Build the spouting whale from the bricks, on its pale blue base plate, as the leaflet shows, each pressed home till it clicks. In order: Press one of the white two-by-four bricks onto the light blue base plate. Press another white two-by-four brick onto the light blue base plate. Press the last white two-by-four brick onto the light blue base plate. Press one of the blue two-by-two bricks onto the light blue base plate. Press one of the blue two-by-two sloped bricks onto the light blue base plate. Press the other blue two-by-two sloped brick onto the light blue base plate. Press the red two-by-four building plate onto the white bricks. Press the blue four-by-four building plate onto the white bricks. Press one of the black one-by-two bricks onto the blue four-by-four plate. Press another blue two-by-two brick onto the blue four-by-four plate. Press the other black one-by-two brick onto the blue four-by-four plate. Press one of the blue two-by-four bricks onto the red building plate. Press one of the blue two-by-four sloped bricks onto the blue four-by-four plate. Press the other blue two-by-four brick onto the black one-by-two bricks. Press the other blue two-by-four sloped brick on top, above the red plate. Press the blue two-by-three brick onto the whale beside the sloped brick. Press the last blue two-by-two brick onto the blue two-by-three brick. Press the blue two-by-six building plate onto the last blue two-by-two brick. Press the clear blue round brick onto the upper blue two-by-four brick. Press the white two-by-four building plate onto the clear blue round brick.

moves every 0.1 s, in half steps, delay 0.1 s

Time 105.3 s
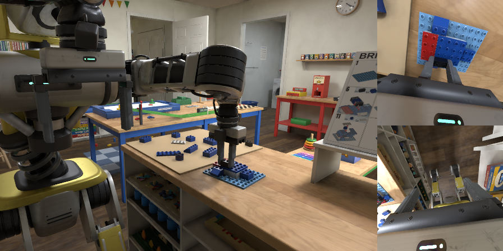C513 R462530342500600500422501437110e416486288 L532579433501600500570500429030e518505365

L499514502
L499504502
L499500502
L499500502500500500510
L498500501500500500509
hold
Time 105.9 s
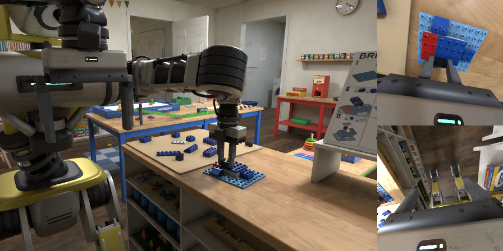C513 R463530343500600500423500437110e416486288 L532579433500600500570500428041e517504365

L500500500
L500494500
L500470500
L498442506
L490434535
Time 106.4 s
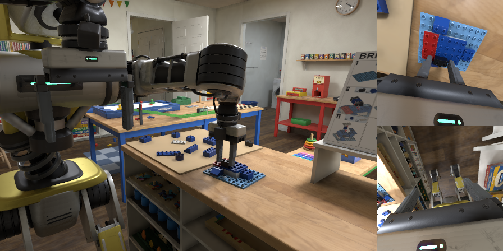C513 R463529343500600500422500437110e416486288 L532575433500600500570500429039e517501365

L479442569500500500511
L469464604
L463486620500498500500
L460500630
L460506630
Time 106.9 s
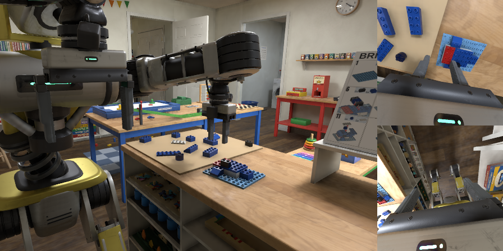C513 R463530343500600500423500437110e416486288 L525565456500600500571500429050e533497390

L460508630
L460508630
L459508632502498501500
L462508631
L462510631
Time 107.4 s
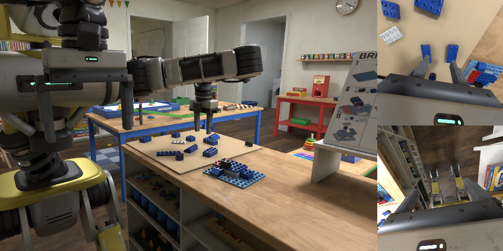C513 R463530343500600500423500437110e416486288 L514567491500600500571500430050e539501429

L462516629
L465530619
L472544600
L484550564
L496546528502498499500
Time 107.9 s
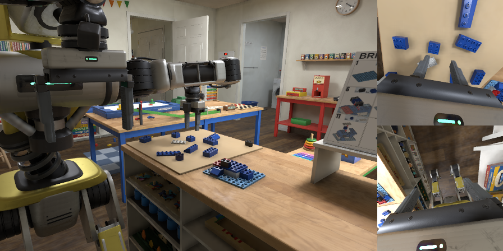C513 R463530343500600500423500437110e416486288 L504574522500600499571500430050e530507457

L504528507
hold
hold
hold
hold
L500514500
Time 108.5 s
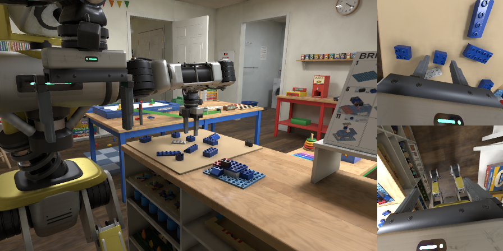C513 R463530343500600500422500437110e416486288 L505579524500600500572500430050e530508458

L500528500500502500500
L499530502
L500522500
L500512500
L500504500
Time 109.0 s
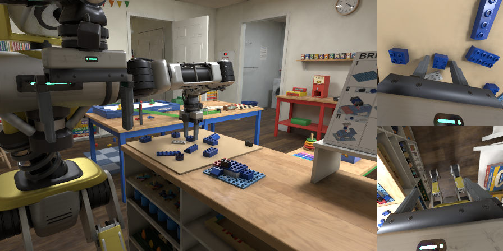C513 R463530343500600500423500437110e416486288 L505585524500600500571500430050e529508459

hold
L500500500500500500460
L500500500500500500460
L500500500500500500467
hold
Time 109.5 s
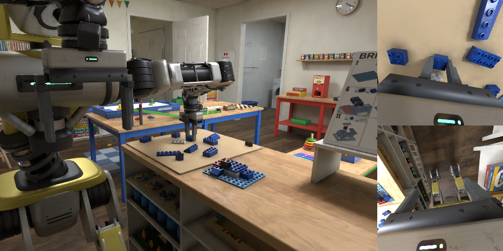C513 R463530343500600500423500437110e416486288 L504585524500600500571500430031e529508459

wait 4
L500470500
L502440494
L510424470
L522426444
L535444412
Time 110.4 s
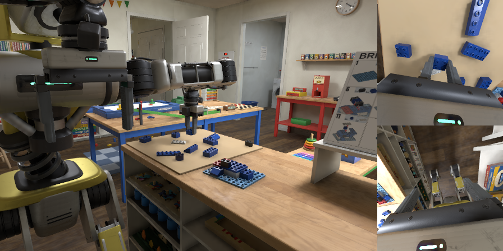C513 R463530343500600500423500437110e416486289 L506573520500600501571500430031e533506451

L543466387
L547482376
L546490372
L548494372498502501500
L547492374
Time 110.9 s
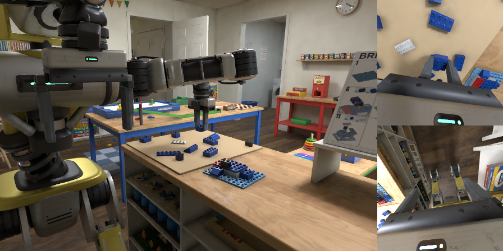C513 R463530343500600500422500437110e416486289 L517565489500600501571500430031e540499417

L547492374
L547494374498500499500
L547496374
L547498376
L544514384
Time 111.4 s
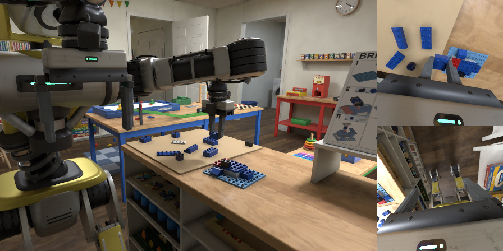C513 R463530343500600500422500437110e416486289 L530563456500600501570500429031e529498381

L538530399
L524540434
L512540470498502499500
L505526491
hold
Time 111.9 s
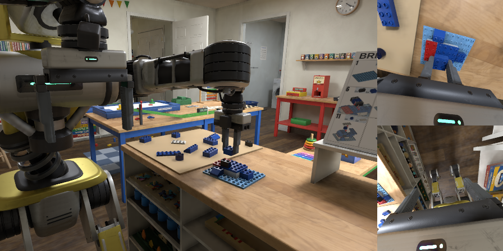C513 R463530343500600500423500437110e416486289 L537572437500600500570500428031e520503368

L500500500
hold
hold
L501506502
L503512503
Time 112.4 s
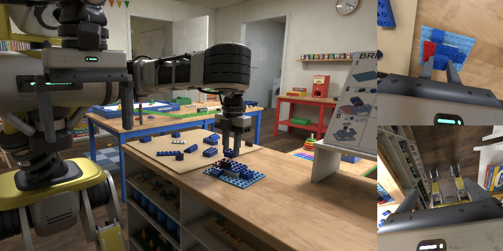C513 R463530343500600500423500437110e416486288 L537572437500600500570500428031e521503368

L504520501e505504505
L502524501
L499520498
L497514497
L496510499
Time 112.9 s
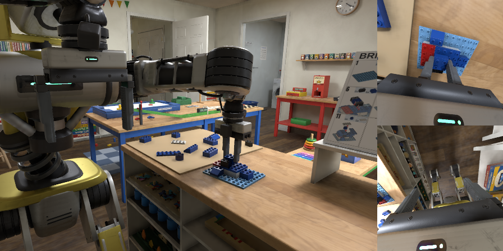C513 R463530343500600500422500437110e416486288 L537577437500600500570500428031e521505369

L498508501
L497504503
L496504505
L498508501
L501512498
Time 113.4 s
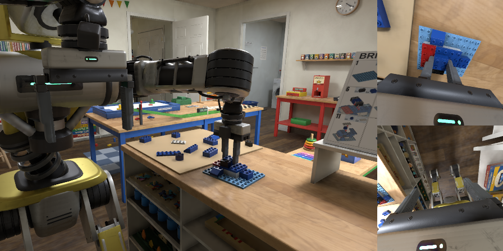C513 R463530343500600500422500437110e416486288 L536578438501600500570499428031e522505369

L501518498
L501524498
L501524498
L501526498
hold
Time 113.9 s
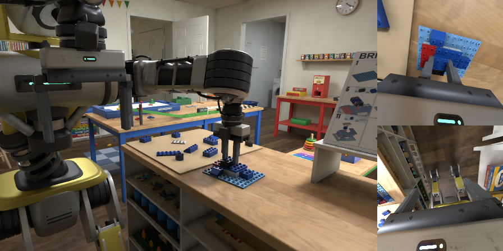C513 R462530343500600500423501437110e416486288 L536579438501600500570499429031e522506369

hold
L501514498
L501504498
L501500498
L501500498499500502510
L501500498499500502509
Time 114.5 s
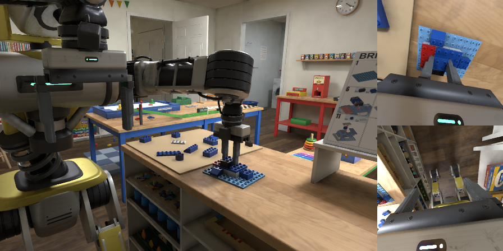C513 R463530343500600500422500437110e416486289 L536579437501600500570500429035e521506369

hold
hold
L500494500
L500470500
L503446505
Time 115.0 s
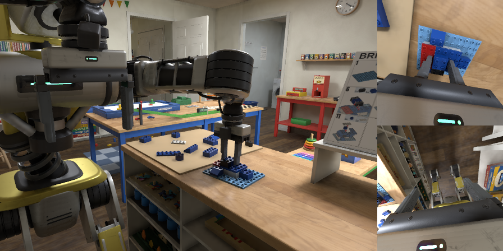C513 R463529343500600500422500437110e416486289 L536577437500600500570500429039e521505369

L515436529500504500500
L527442561500506500511
L542464590500508500500
L551486609500510500500
L554500619500512500500
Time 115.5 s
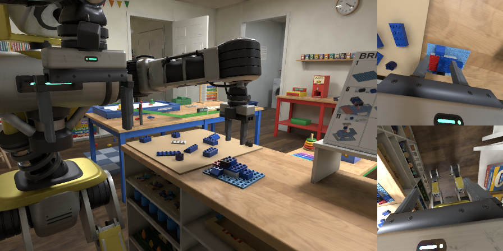C513 R463530343500600500423500437110e416486288 L545565455500600500566500424050e532500385

L554506621500514500500
L556508621501514498500e535508622
L556510619501512498500e524512625
L556514619501512498500e511516625
L555520617502512499500e500524627
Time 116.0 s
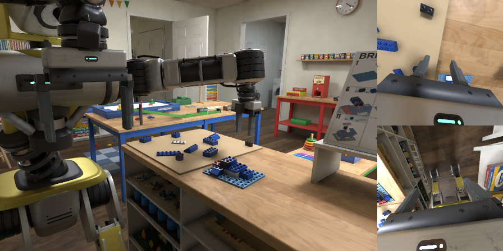C513 R463530343500600500423500437110e416486288 L560567487499600499556500417050e540503418

L550534605502510499500e489526622
L544548589501508498500
L530550556501506496500
L514544525
L507526504
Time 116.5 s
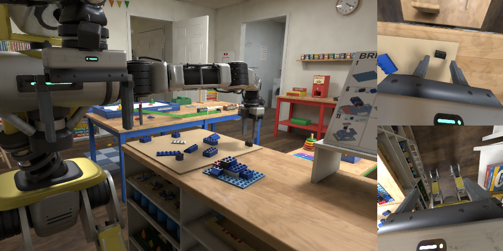C513 R463529343500600500423500437110e416486288 L568578506499600500550500414050e537510443

hold
hold
hold
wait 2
L500502500
hold
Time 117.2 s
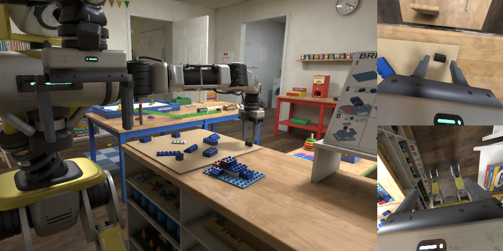C513 R463530343500600500422500437110e416486288 L569579506500600500550500414050e537510443

hold
hold
L502514501
L504528501
L503530503
L502522501
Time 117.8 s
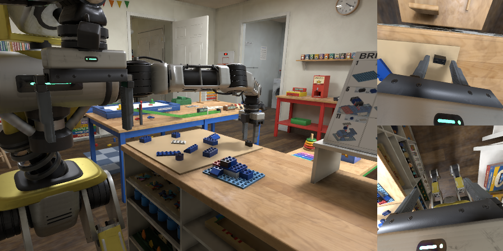C513 R463530343500600500423500437110e416486288 L569583506500600500551500414050e536512444

L500512500
hold
hold
L500500500500500500460
L500500500500500500460
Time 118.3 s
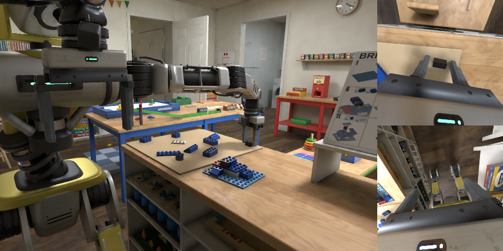C513 R463530343500600500423500437110e416486288 L569585506500600500550500414050e536513445

L500500500500500500460
L501500498500500500490
L501500498500500500490
L500500500500500500490
hold
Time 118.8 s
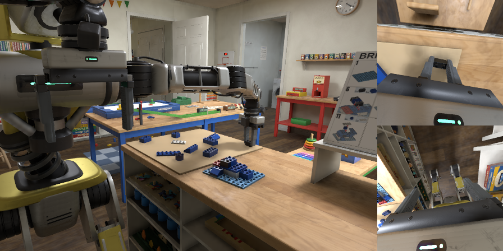C513 R463530343500600500422500437110e416486288 L569585506500600500550500414030e536513444

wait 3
L500474500
L499446496
L492428477500498500500
L481428455500494500500
L469442425500492500500e520466404
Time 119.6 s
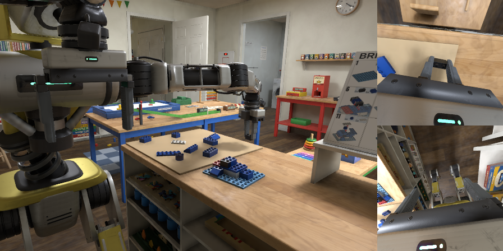C513 R463530343500600500423500437110e416486289 L568573503501600500552500414030e539508436

L457460401499490502500e514468381
L452476387499488502500e504474372
L451486385498486501500e493480376
L449490384498486501500e483484381
L449492384499488502500e472488382
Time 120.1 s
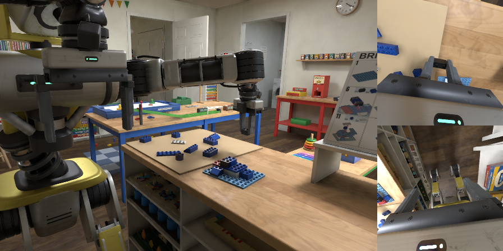C513 R463529343500600500422500437110e416486288 L557565477501600500561500420030e538501403

L449496382499488504500e462490384
L449502384497488503500
L452516396498490501500
L460532412499492502500
L474540443499494502500
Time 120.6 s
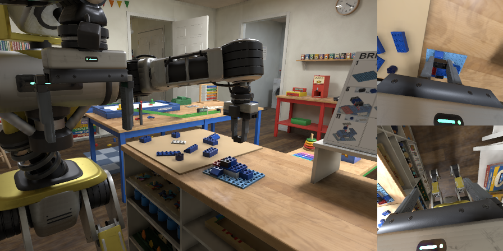C513 R463530343500600500423500437110e416486288 L544566448501600500568499427030e526501376

L488538474499496502500
L496526493
hold
hold
hold
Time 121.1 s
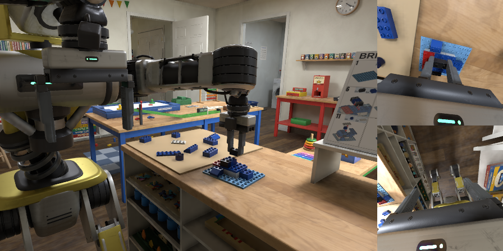C513 R463530343500600500423500437110e416486288 L541572442500600500570500429030e525503373

L502504501
L504512501
L504520501
L502524501
L499522498
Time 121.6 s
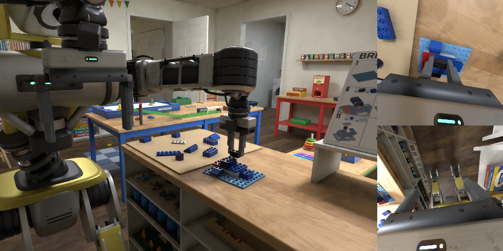C513 R463530343500600500423500437110e416486288 L542575442500600500570500429030e525505374

L497514497
L496508499
L498506501
L497504503
L497504503
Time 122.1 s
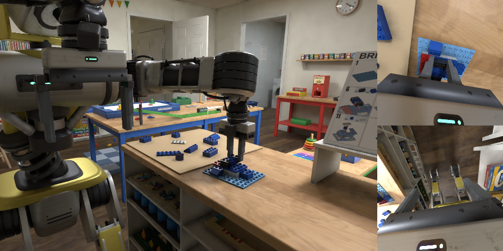C513 R463530343500600500422500437110e416486288 L541578442500600500570500429030e525506374

L498508501
L500512500
L501518498
L501520498
L501524498
